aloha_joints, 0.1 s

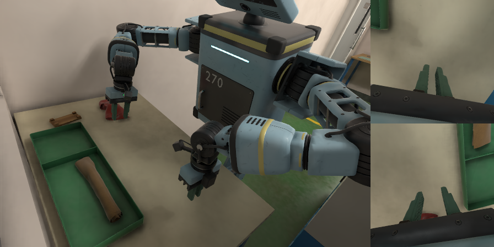R joints 88 54 -91 119 74 -82 -23, 399 -233 971, 11 0 -99, 99 1 11, 38. L joints 107 46 -117 119 84 -68 -17, 374 211 950, 0 0 -100, -100 0 0, 15. Torso joints 511. Base. Camera 711 464 1465, -58 -59 -55, -77 62 15
[1.864, 0.805, -2.047, 2.074, 1.465, -1.193, -0.303, 0.13, 1.539, 0.935, -1.589, 2.085, 1.291, -1.432, -0.406, 0.35, 0.511, 0.000, 0.000, 0.000]

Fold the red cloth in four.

[1.865, 0.805, -2.047, 2.074, 1.465, -1.194, -0.303, 0.13, 1.510, 1.131, -1.590, 2.213, 1.280, -1.409, -0.469, 0.35, 0.511, 0.000, 0.000, 0.000]
